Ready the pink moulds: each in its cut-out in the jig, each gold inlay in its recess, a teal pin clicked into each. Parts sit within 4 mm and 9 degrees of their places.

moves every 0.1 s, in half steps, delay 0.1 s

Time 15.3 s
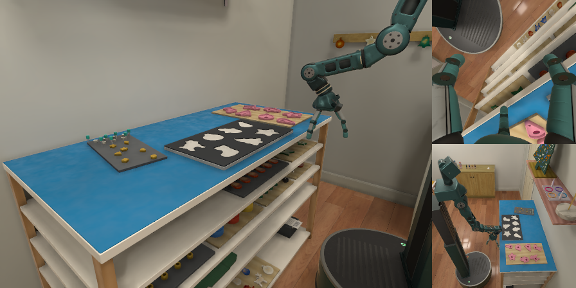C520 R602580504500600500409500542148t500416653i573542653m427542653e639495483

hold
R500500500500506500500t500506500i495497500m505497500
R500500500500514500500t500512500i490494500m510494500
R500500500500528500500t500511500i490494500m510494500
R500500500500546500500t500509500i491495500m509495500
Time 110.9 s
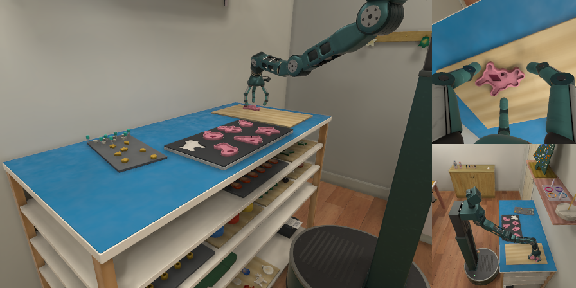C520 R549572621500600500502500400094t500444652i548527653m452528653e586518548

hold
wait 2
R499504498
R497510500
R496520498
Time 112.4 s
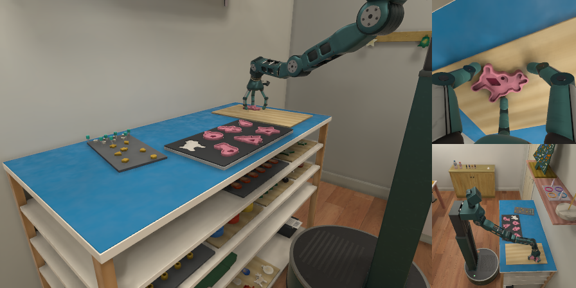C520 R548578620500600500503500400092t500446652i547527653m453527653e585519548

Rt500505500i496498500m504498500
Rt500505500i496498500m504498500
Rt500505500i496498500m504498500
Rt500505500i496497500m504497500
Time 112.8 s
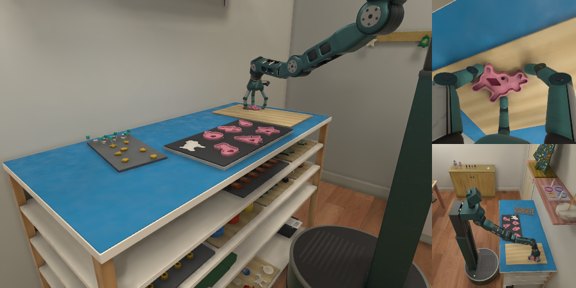C520 R548578621500600500503500400081t500452652i542525653m457525653e585519548

Rt500505500i496497500m504497500
Rt500499500i496497500m501500500
Rt500499500i496497500
Rt500503499m504498499
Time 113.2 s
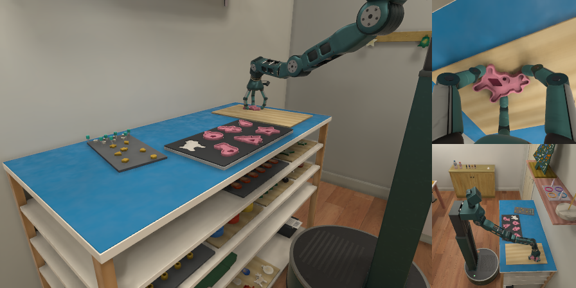C520 R548578620500600500503500400076t500454652i539522653m459524653e585519548

Rt500508499i494496499m509495498
Rt500509499
Ri494496498
Rm509494499
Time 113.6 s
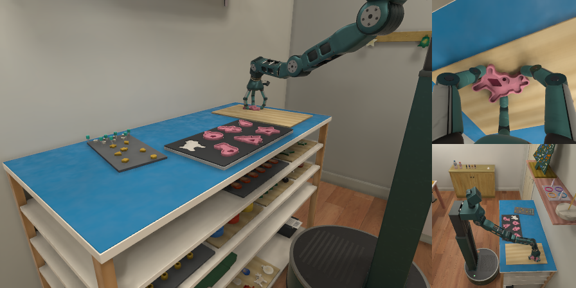C520 R548578621500600500503500400072t500456652i537521652m460523652e585519548

Ri495497499m508494499
Rt500505499m508494499
R500498500
R500492500m509494498
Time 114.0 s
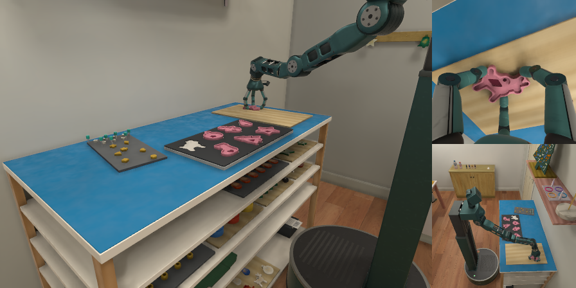C520 R548578620500600500503500400070t500457652i535520652m460523652e585519548

R500480500m509493498
R502466499500502500500i496498499m509493498
R500458497500506500500i496498499m508494498
R502464496500516500500i496499499m508494499
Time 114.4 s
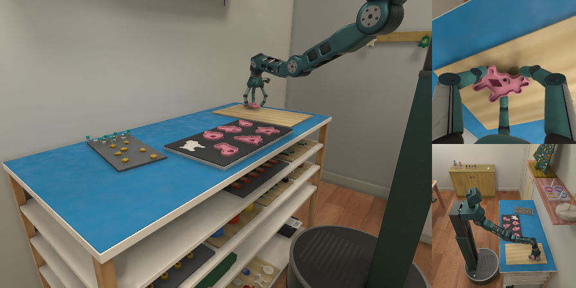C520 R548571620500600500501500400070t500457652i535520652m460523652e585519548

R504476495500526500500m507494499
R504488495500526500500i496499500m508493499
R501496494500520500500i496499499m508493498
R493498491501516502500i496499499m508493498
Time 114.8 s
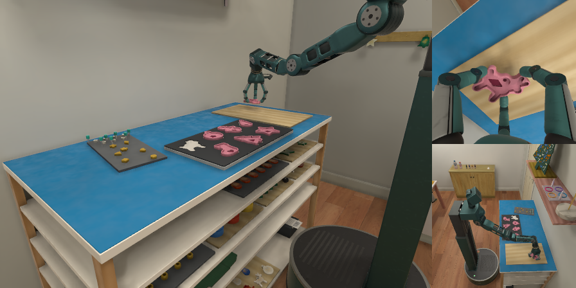C520 R549568619500600500483500401070t500458652i536520652m461523652e583517548

R479494486505518504500i496499499m508493498
R459494473508528507500i496499500m507494499
R441494460510542510500i496499500m507494499
R426494446509554511500i496499500m507493499
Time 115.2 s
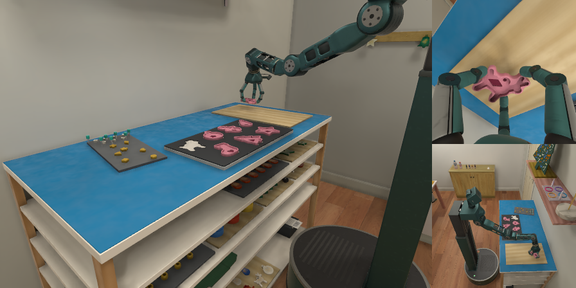C520 R541567614495600506462504407069t500458652i536521652m461523652e578518543

R417492435505562514500i496499499m508493498
R416490431503566518500i496499499m508493498
R418492430502566522500i496500499m508493498
R423490426501566524500i496500499m507493499
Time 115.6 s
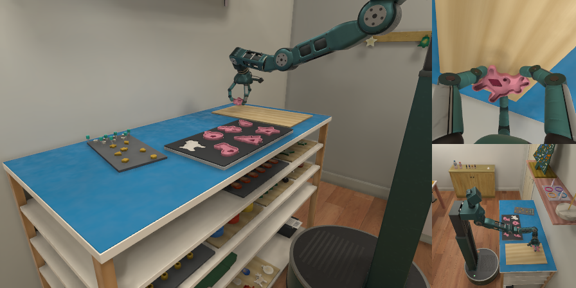C520 R522565600488598514424499435069t500458652i536521652m461523652e566508537

R424488422499564528500i496500500m507493499
R428490419496564531500i496500500m507493499
R431492417492562532500i496500500m507493499
R435492416486562528500i496500499m507493498
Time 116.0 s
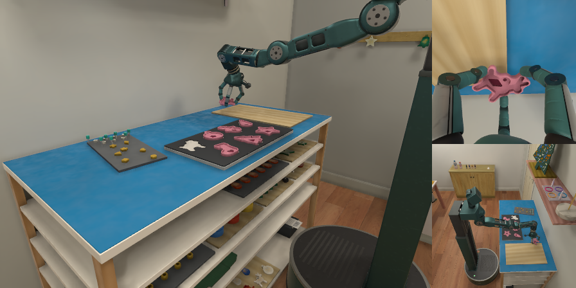C520 R506563582475594521405479478069t500458652i536521652m461523652e559505530

R438494414481562527500i496500499m507493498
R442494411477560526500i496500499m507493498
R443496410474560522500i496500500m507493499
R446498408472560519500i496500500m507493499
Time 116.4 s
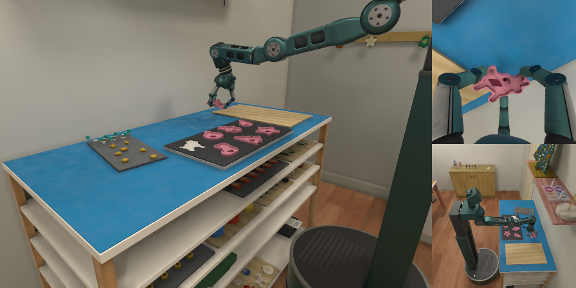C520 R493562563467592520411463526069t500458652i536521652m461522652e554500524

R449500405469560516500i496500500m507493499
R453500403468560514500i496500499m507492498
R457500405467560510500i496500499m507492498
R461504401465560507500i496500499m507492498
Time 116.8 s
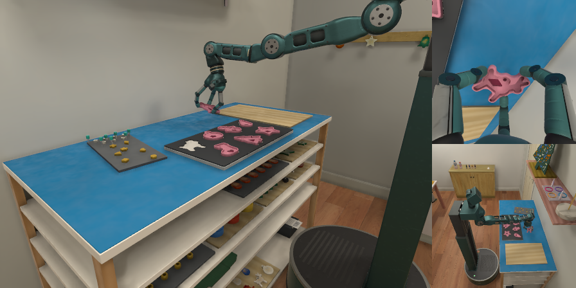C520 R483563542466593515436466569069t500458652i536521652m461522652e551499519

R463502400466562506500i496500499m506493499
R469508398469562499500i496500499m506493499
R471508396468562492500i496501500m506493499
R475510396472564486500i496501500m507492499
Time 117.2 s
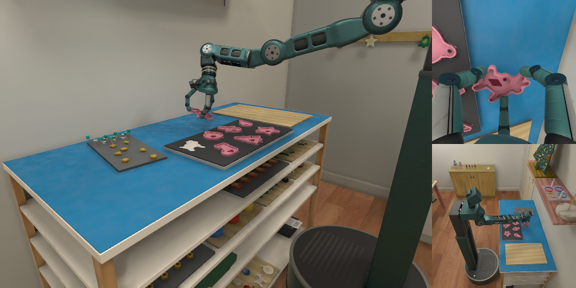C520 R475564519473596507475486596069t500458652i536521652m461523652e549504511

R479510395476564486500i496501500m507492499
R484510394479564486500i496501499m507492498
R486508394482566486500i496501499m507492498
R494508394487566487500i496501499m506492498
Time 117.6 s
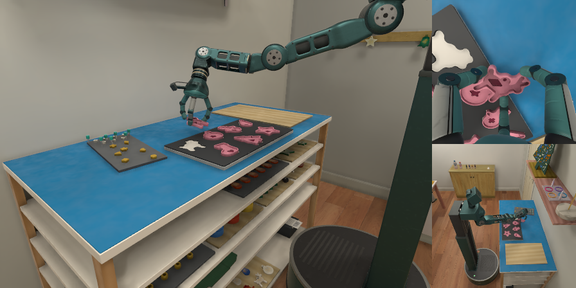C520 R472566496486599501523502597069t500458652i536521652m461522652e549510500

R498508393490564487500i496501500m506493499
R501506403493558488500i496501500m506492499
R502506420495550486500i496501500m506492499
R503506445497536490500i496501499m507492498
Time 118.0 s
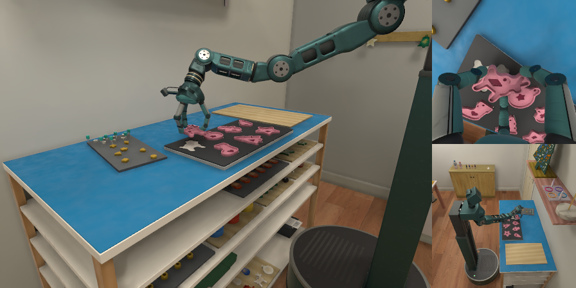C520 R472568475496600500562502578070t500458652i536521652m461523652e551517487

R503504465498522491500i496501499m507492498
R502502483499510496500i496501499m507492498
Ri496501500m506492499
Ri496501500m505492499
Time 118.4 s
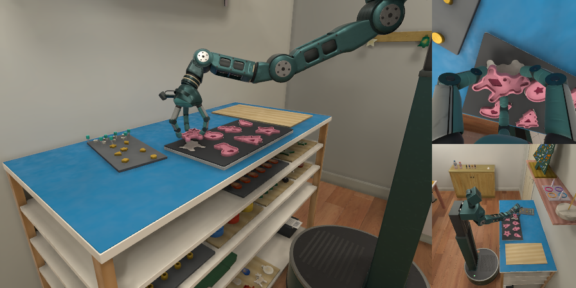C520 R472568470500600500570500571069t500458652i536521652m461522652e550516484

R501500502500500500500i496501500m506492499
Ri496501499m507492498
R500498500i496501499m507492498
Ri496501499m507492498e497506500
Ri496501500m506492499e497516500
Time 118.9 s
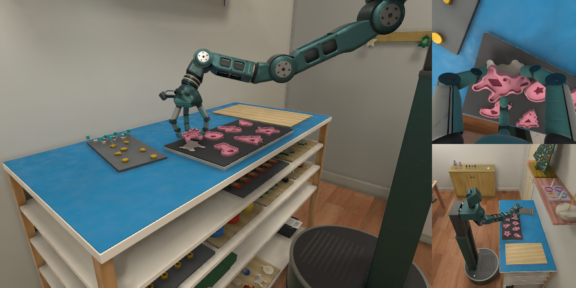C520 R472568470500600500570500571069t500458652i536521652m461522652e550517484

Ri496501500m505492499e494524499
Ri496502500m505492499e494526499
Ri495502500m507492499e494524499
Ri495502499m507492498e494520499
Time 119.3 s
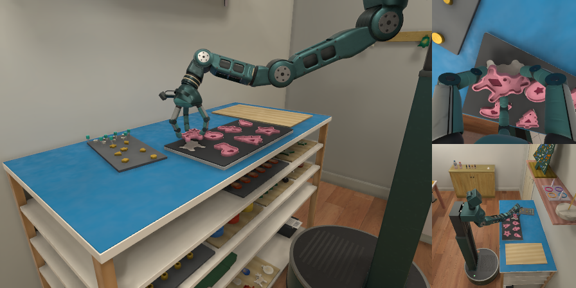C520 R472568470500600500570500571070t500458652i536521652m461522652e550523484

R501500502i495502499m507492498e494514499
Ri495502499m506492498e497510500
R500500500i496502500m505492499
Ri496502500m506492499
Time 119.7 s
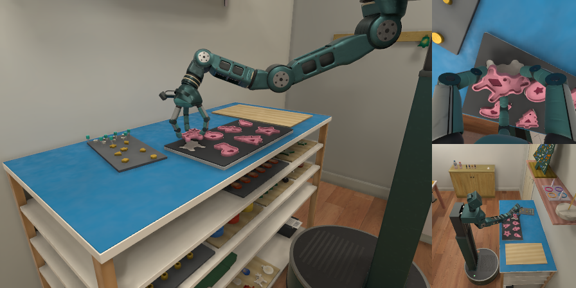C520 R472568470500600500570500571069t500458652i536521652m461522652e549525484

Ri496502500m506492499
Ri495502500m507492499
Ri495502499m507492498
R500500500502498499500i495502499m507492498
R498500501502492499500i495502499m506492498
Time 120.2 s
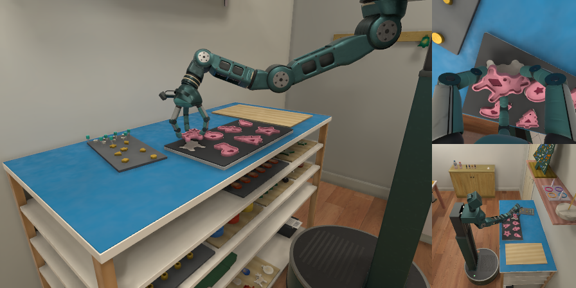C520 R472568470500600500570500572069t500458652i536521652m461522652e549524484

R497498500500482500500i496502500m505492499
R496498501498472501500i496502500m506492499
R494502499498468501500i496502500m506492499
R494508499500472500500i495502500m507492499
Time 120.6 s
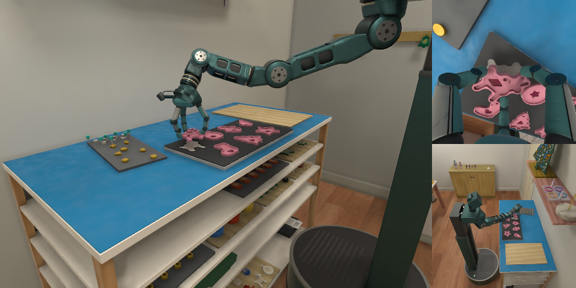C520 R471568470500600500555500583070t500458652i536521652m461522652e547519485

R496512501500480500500i495502499m507492498
R498514501500490500500i495502499m507492498
R500512500i495502499m506492498
Ri496502500m505492499
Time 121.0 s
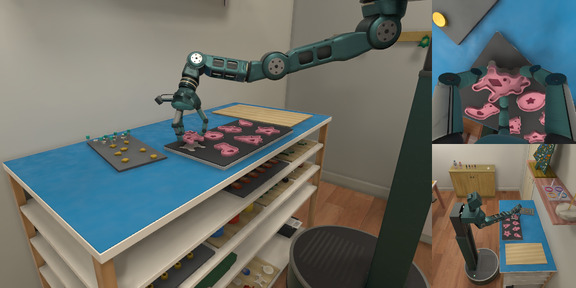C520 R471571470500600500547500588069t500458652i536521652m461522652e545514485

Ri496502500m506492499
Ri496502500m506492499
Ri495502500m507492499
Ri495502499m507492498
Ri495502499m507492498
Ri495502499m506492498
Ri496502500m505492499
